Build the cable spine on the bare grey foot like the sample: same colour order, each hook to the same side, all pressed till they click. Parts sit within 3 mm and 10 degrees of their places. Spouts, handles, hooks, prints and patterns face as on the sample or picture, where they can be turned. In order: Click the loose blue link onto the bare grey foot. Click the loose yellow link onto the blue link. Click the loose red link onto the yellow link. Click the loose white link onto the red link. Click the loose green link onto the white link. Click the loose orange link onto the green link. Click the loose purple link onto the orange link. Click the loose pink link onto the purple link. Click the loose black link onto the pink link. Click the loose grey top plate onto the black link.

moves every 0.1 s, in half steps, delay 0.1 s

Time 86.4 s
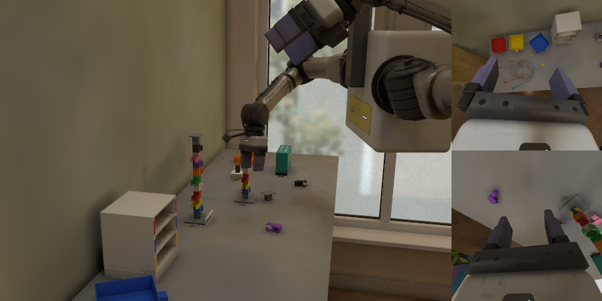C515 R523624635490598483442508581060e574544701 L523515457424563517541526587094e615521403

R522532446486480529500
R522534446484478528500
R522536446484476528500
R523538449485476526500
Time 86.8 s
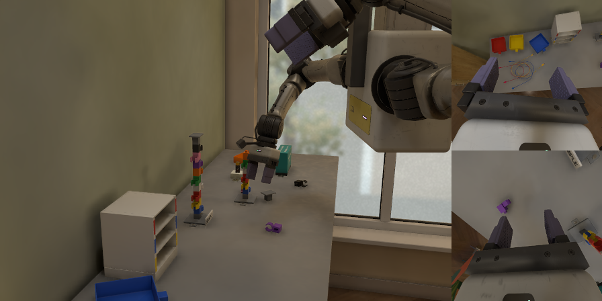C515 R528631623473591469429503570060e573549700 L523515457424563517541526587094e615521403

R524540451483476526500
R526544452481476525500
R526548457482474523500
R526548461483474521500
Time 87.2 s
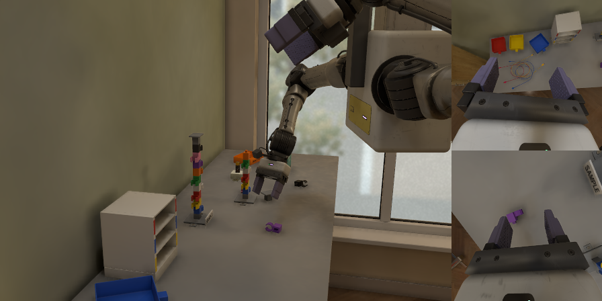C515 R534641612464579451416496554060e573559698 L523515457424563517541526587094e615521403

R523542470486478518500
R520534478488482513500
R512522487493490508500
R504510495497496503500
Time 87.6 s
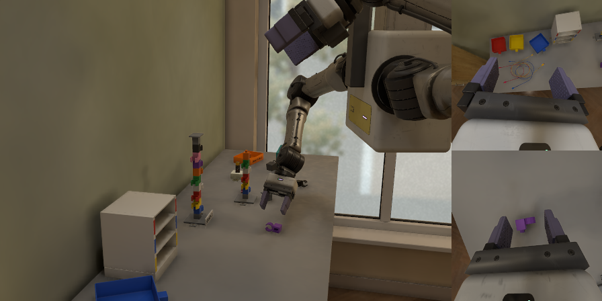C515 R538649607464571439410491544060e575566697 L523515457424563517541526587094e615521403

R501502498499498502500
hold
hold
R499506502
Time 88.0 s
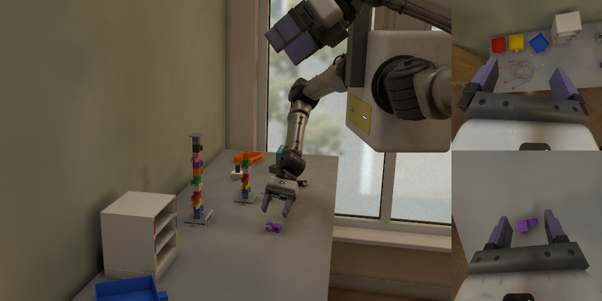C515 R538649606464570439410491543060e575567697 L523515457424563517541526587094e615521403

R499512502
R500524500
R500534500
R500538500
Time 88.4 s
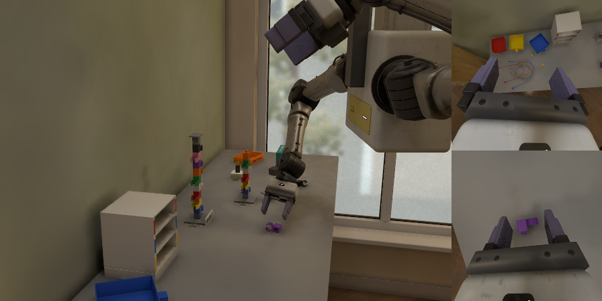C515 R538653607464570439410491543060e575570695 L523515457424563517541526587094e615521403

R500538500500500500492
R500528500
R500518500
hold
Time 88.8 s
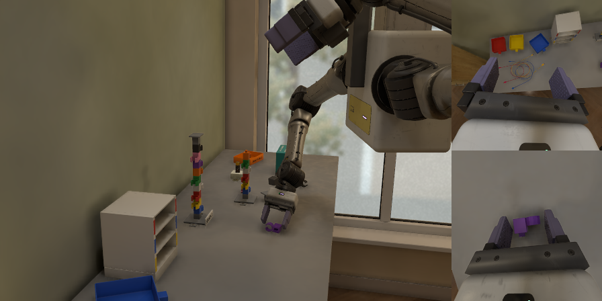C515 R538660606464570439410491543060e575574694 L523515457424563517541526587094e615521403

R500502500500500500492
R500500500500500500492
R500500500500500500492
hold
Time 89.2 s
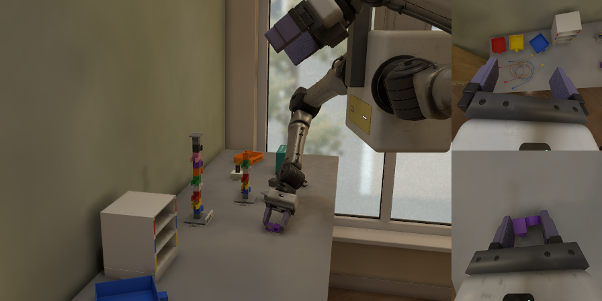C515 R538660606464570439410491543047e575575694 L523515457424563517541526587094e615521403

R500500500500500500492
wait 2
R500492500501500498500
R499482502503502499500
R496466505503506497500
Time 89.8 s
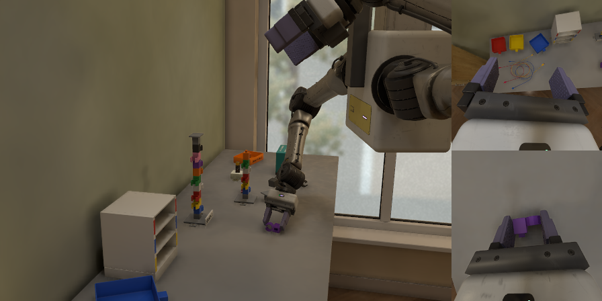C515 R538658607464571440410491543047e575573694 L523515457424563517541526587094e615521403

R494452509507510494500
R488440519511514489500
R482434529514520486500
R477436542516524483500
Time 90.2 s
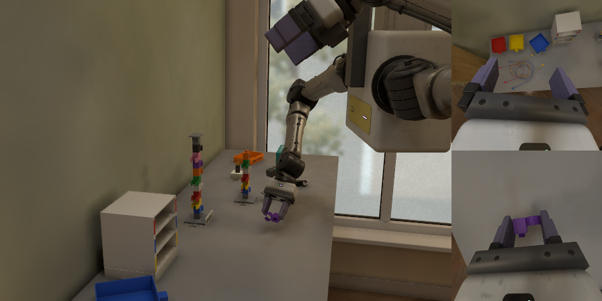C515 R536646610463578449415494552047e572563697 L523515457424563517541526587094e615521403

R475440550517524479500
R475446557518524477500
R475448561516526476500
R477454562517526474500
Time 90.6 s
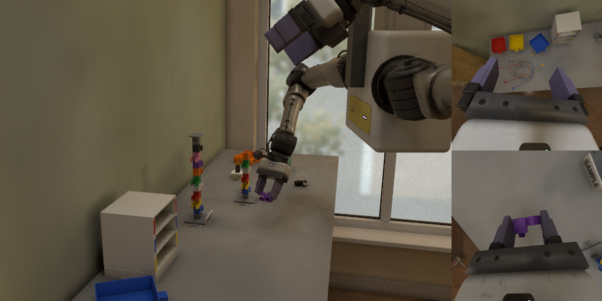C515 R531636621467587464424498565047e575550701 L523515457424563517541526587094e615521403

R479458563517526474500
R479462563515524474500
R481464563516524472500
R482466562514524471500
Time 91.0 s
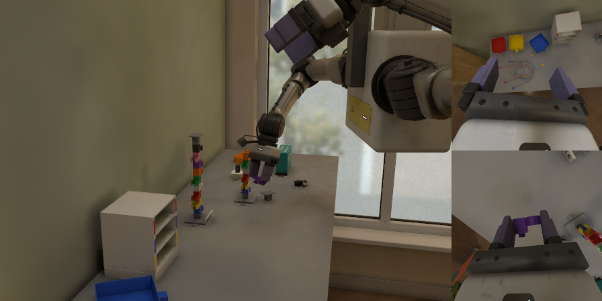C515 R526626636482597481439504579047e579544702 L523515457424563517541526587094e615521403

R483468560514524471500
R485472559514524471500
R488472558514522471500
R488474558512522470500
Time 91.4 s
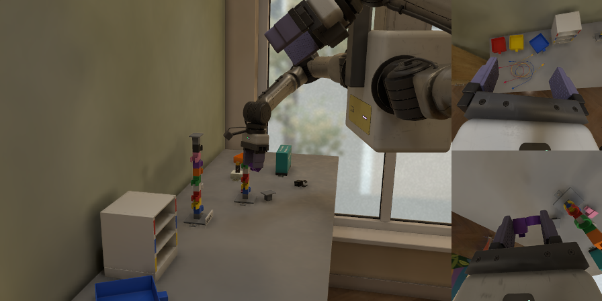C515 R523619649501600492455507589047e579541703 L523515457424563517541526587094e615521403

R487476555512522470500
R487478553512524470500e476490495
R490480552511524472500e476488495
R493482551509524471500
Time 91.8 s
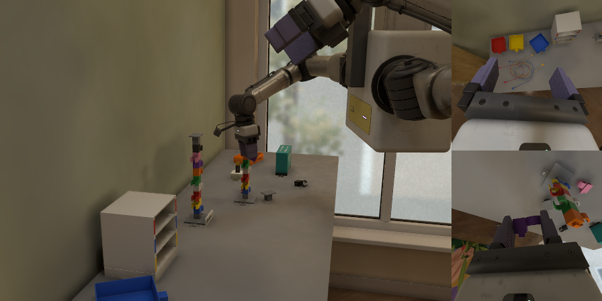C515 R521615659519598498471508595047e575539702 L523515457424563517541526587094e616521403

R493484549508522469500
R494484547508522469500
R493486545507524471500
R496488543507526471500
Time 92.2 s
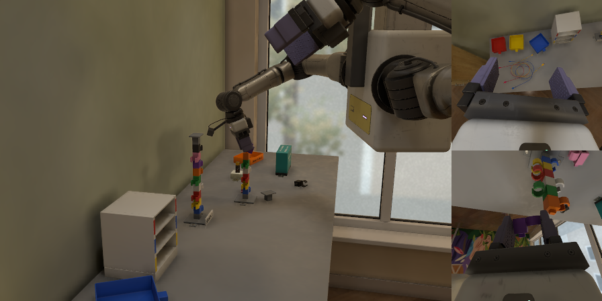C515 R519611671543590498492506599047e570539700 L523515457424563517541526587094e616521403

R496490542505524472500
R500494539505524472500
R501498535505526472500
R501506529502524475500
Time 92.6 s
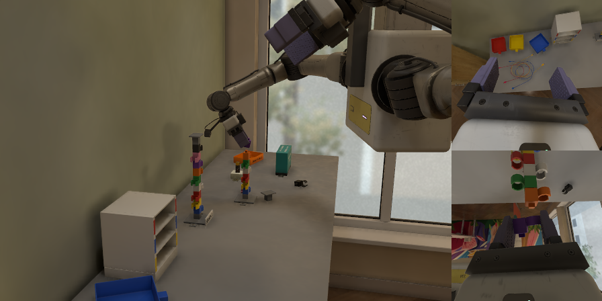C515 R519609679560579491512503599047e564540698 L523515457424563517541526587094e616521403

R502512522500520478500
R504516512500516483500
R502516505500510489500
R502512501500504496500
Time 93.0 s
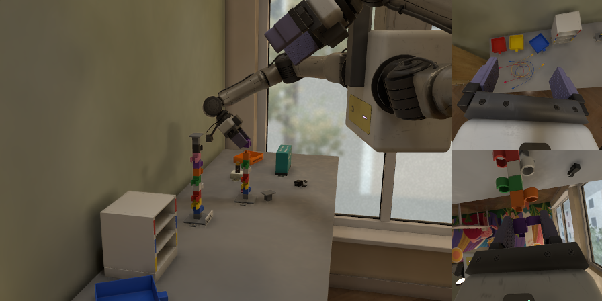C515 R519612682568571483524501597047e560542696 L523515457424563517541526587094e616521403

R500506500501502498500
hold
R500500500
hold
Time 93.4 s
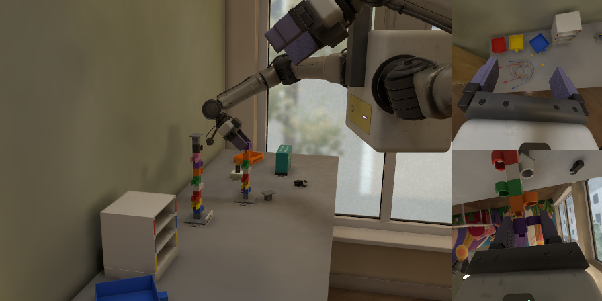C515 R519613682569571482525500597047e560542696 L523515457424563517541526587094e616521403

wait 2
R500502500
R498506499
R498508499
R500510500
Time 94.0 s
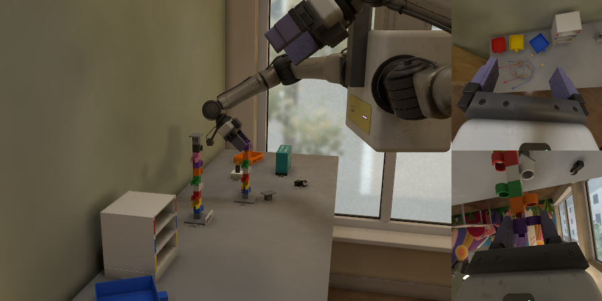C515 R519614682569571482525500597047e559543696 L523515457424563517541526587094e616521403

R500512500
R499512502
hold
hold
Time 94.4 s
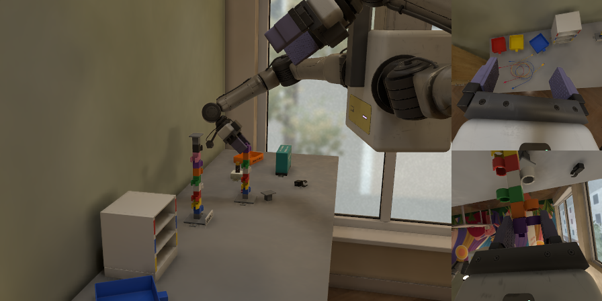C515 R519616682569571482525500597047e559544696 L523515457424563517541526587094e616521403

hold
R505518498505500504500
R510532496506500507500e504498501
R512534496506500507500e504500501
R511532494
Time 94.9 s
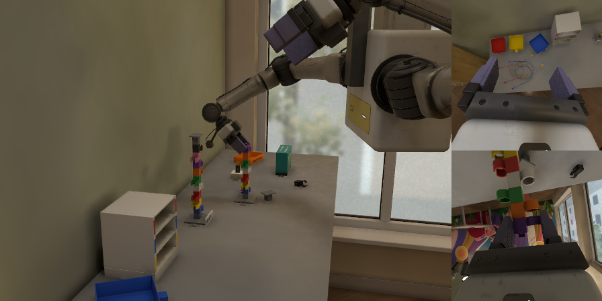C515 R519616682568572483525500597047e559543696 L522515458424563517541526587094e616520403

R509516495502500501500
R503502499499500497500
R503498499
hold
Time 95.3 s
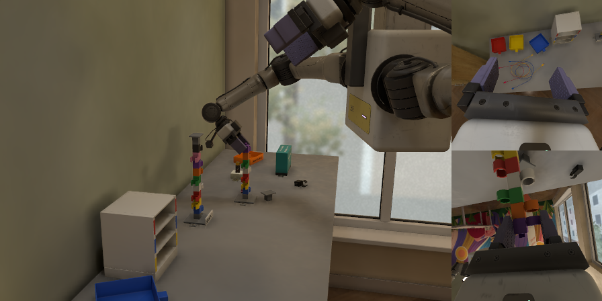C515 R519616682568571483525500597047e559543696 L523515457424563517541526587094e616521403

hold
R500498500
R500498500497500497513
hold
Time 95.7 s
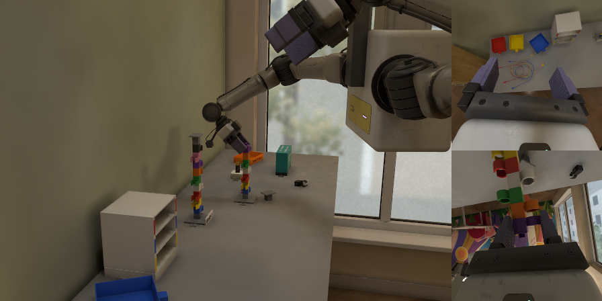C515 R519616682568572483525500597047e559543696 L523515457424563517541526587094e616521403

hold
hold
hold
hold
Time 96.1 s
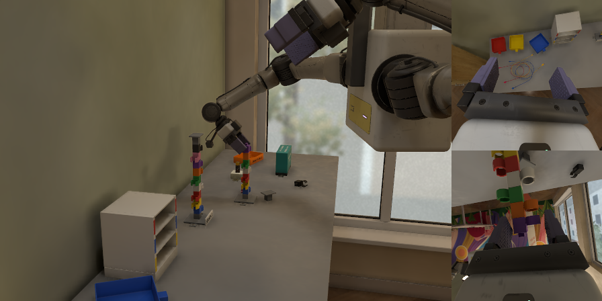C515 R519616682568571482525500597060e558543696 L523515457424563517541526587094e616521403

hold
R498494499
R496484500501500503500
R491472505504500506500
R486464514505500509500
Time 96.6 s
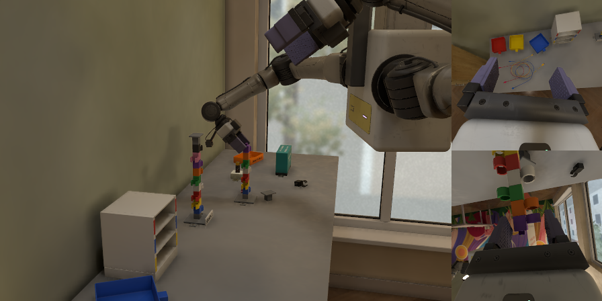C515 R518614682568572483525500597060e559542696 L523515457424563517541526587094e616521403

R482466529507498516500
R482476545509498521500
R489496560513498527500
R496518569513496531500
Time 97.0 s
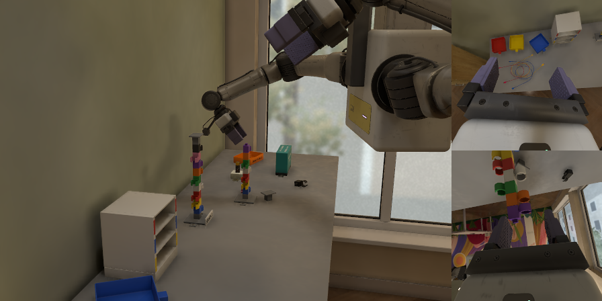C515 R514608691556582489524497597060e565539698 L523515457424563517541526587094e616521403

R504536566514494534500
R512548556514494534500
R515558543512494535500
R517564528510494534500
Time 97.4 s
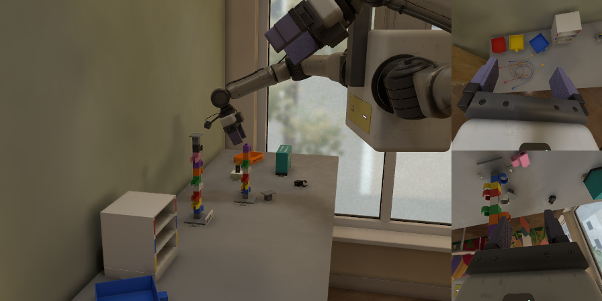C515 R516616703537593498521493597060e575540702 L523515457424563517541526587094e616521403

R515566517509492536500
R514566508507492537500
R513564501503492536500
R510560496500492537500
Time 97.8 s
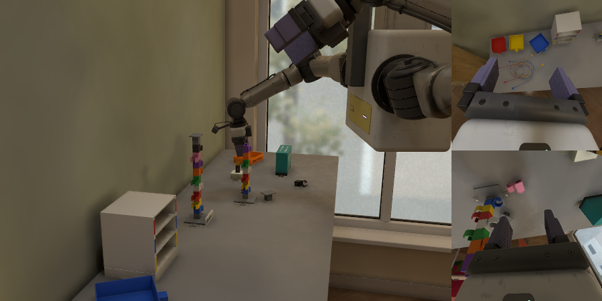C515 R519632706508600505517493598060e584542704 L523515457424563517541526587094e616521403

R506558491498492538500
R505556487494492536500
R504552484490492535500
R502546484489494532500
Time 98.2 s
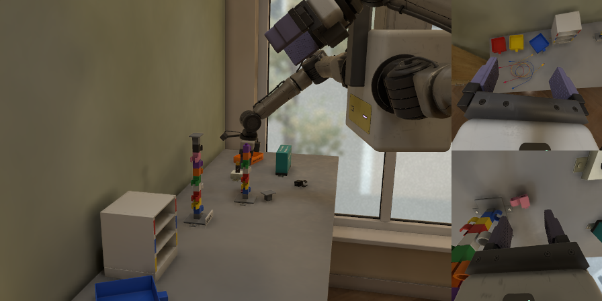C515 R521644703482598501512501599060e589543704 L523515457424563517541526587094e616521403

R501536487491496529500
R500526489491496522500
R500516494495498513500
R501508498498498506500
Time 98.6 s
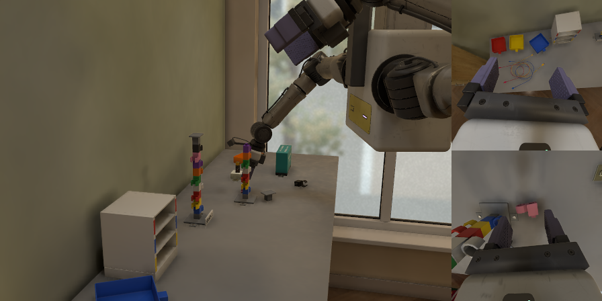C515 R521650701466594495509509599060e590544704 L523515457424563517541526587094e616521403

hold
R498500499499500502500
hold
hold
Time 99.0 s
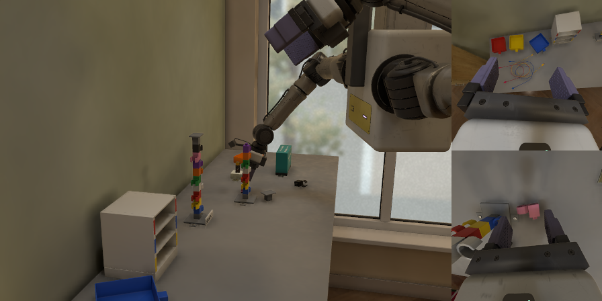C515 R521650701465593494508509599060e590544704 L523515457424563517541526587094e616521403

R500506500
R500512500
R499524497
R499534497
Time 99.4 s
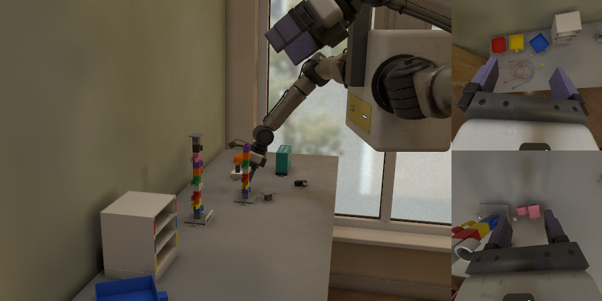C515 R521652701465593494508509599060e587545704 L523515457424563517541526587094e616521403

R501538498
R500536500500500500492
R500528500
R500518500
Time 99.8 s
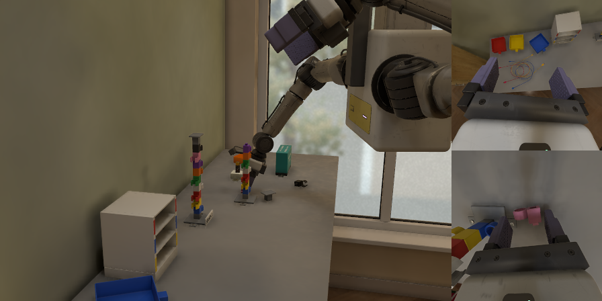C515 R521660701465593494508509599060e582549703 L523515457424563517541526587094e616521403

hold
R499502502500500500492
hold
R500500500500500500492
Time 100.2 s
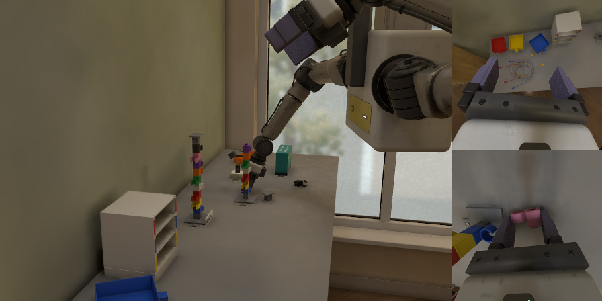C515 R521661701465594494508509599048e582550702 L523515457424563517541526587094e616521403

hold
R500500500500500500492
R500498500
R500492500501500498500
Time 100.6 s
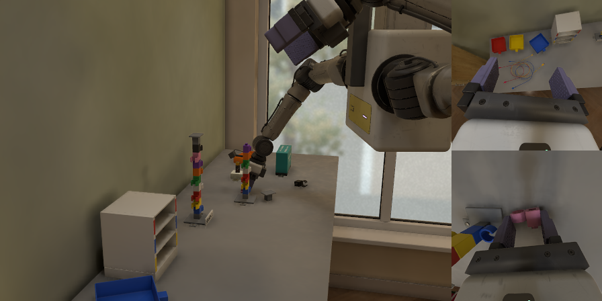C515 R521661701465594494508509599047e582550702 L523515457424563517541526587094e616521403

R500482500501500496500
R501466503503500493500
R502454505504502489500
R504444510507502481500
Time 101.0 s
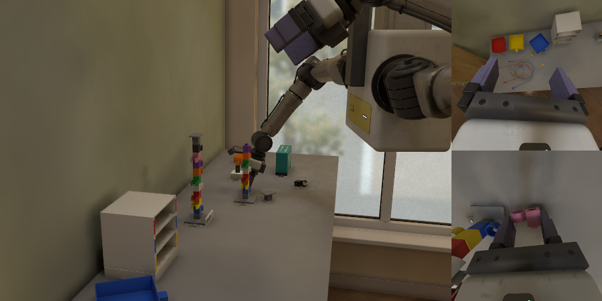C515 R521654701470595497509507599047e586546703 L523515457424563517541526587094e616521403

R506440513510504476500
R507438516510506470500
R509438516510508465500
R507436514507508462500
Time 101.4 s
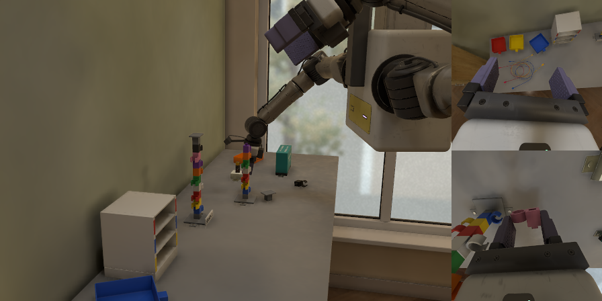C515 R523641704491599504514497599047e589543704 L523515457424563517541526587094e616521403

R506436513505508461500
R504436510502508462500
R504436506500508461500
R503436499497508460500
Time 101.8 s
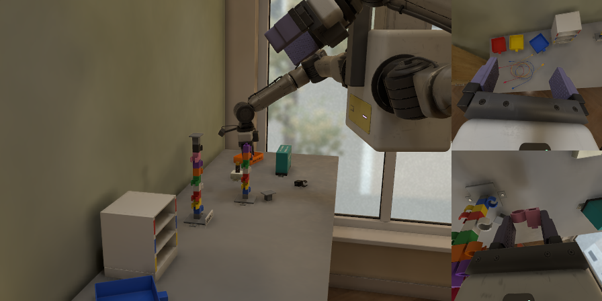C515 R524627707519598506518491598047e586541704 L523515457424563517541526587094e616521403

R500436494494510461500e461492495
R498438488493508463500e457490494
R497438481491508462500
R494442472490506461500
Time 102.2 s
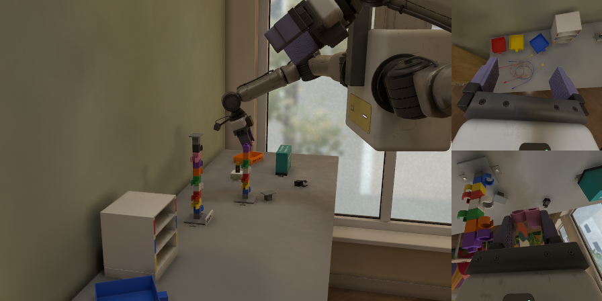C515 R524614704545589499521490597047e578540702 L523515457424563517541526587094e616521403

R493448463489506463500
R492458456489506463500
R490464449487506462500
R488472444487506462500
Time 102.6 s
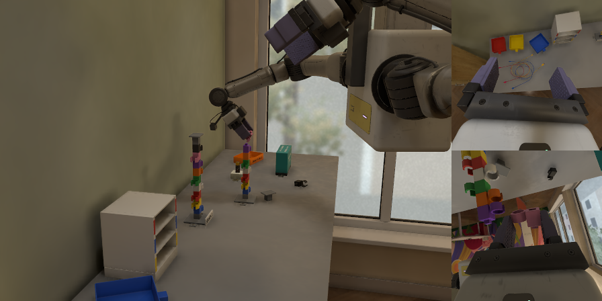C515 R521603693570571488523493597047e567540699 L523515457424563517541526587094e616521403

R488480439484504464500e435490474
R490488438484504464500e425472468
R490490440486504466500e421466460 Le500500500
R492498449487502469500e426476458 Le500500500
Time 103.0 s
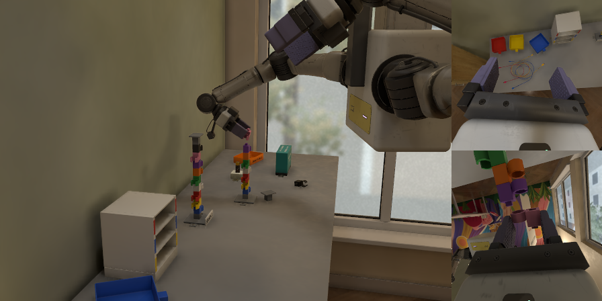C515 R519601682584551480525497597047e552536692 L523515457424563517541526587094e616521403

R495504459488502471500e434484456 Le500500500
R497510475491502479500e450496465
R498512488494502487500e467500474
R500510496
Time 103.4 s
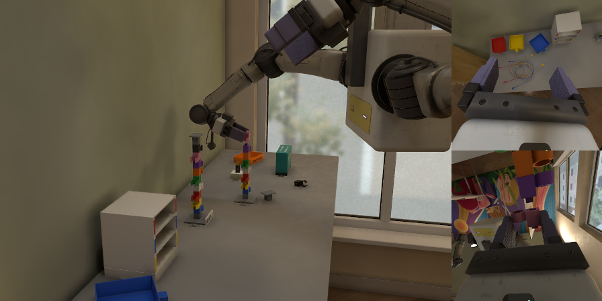C515 R519602676590536476526500597047e540535685 L523515457424563517541526587094e616521403

R501506498499500497500
hold
hold
hold
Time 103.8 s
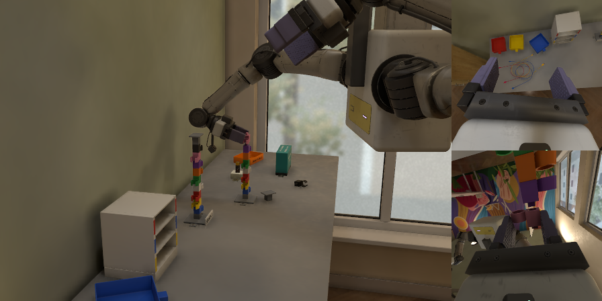C515 R519603676591534476526500597047e540535684 L523515457424563517541526587094e616521403

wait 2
R500504500
R498508499
R498510499
R500510500
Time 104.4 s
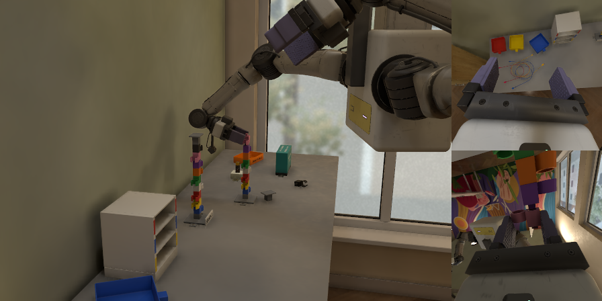C515 R518604675591534476526500597047e539536684 L523515457424563517541526587094e616521403

R500512500
R499510502
R499506502
hold
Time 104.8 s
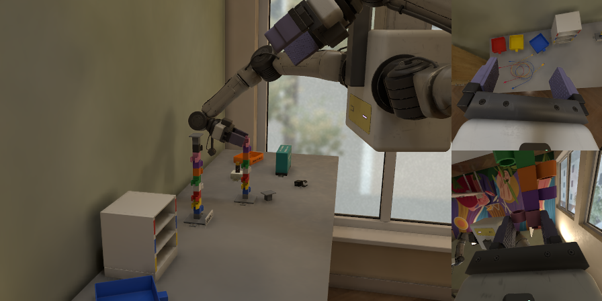C515 R518606676591534476526500597047e538537683 L523515457424563517541526587094e616521403

hold
R504518495500500506500e513514510
R509530493499500513500e519518516
R511530494e516514513
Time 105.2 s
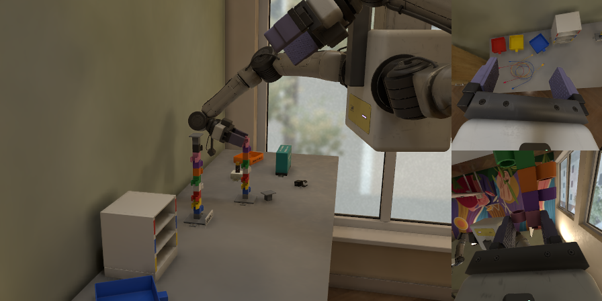C515 R518606676590535476526500597047e540539684 L522515457424563517541526587094e616521403

R509528493e508512507
R508514497499500502500
R504500500499500497500e488492493
R504496501499500497500e485482490
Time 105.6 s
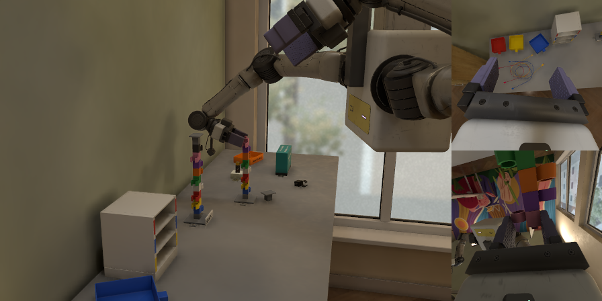C515 R518606676590535476526500597047e540539684 L523515457424563517541526587094e616521403

Re490492494
Le502496501
hold
hold
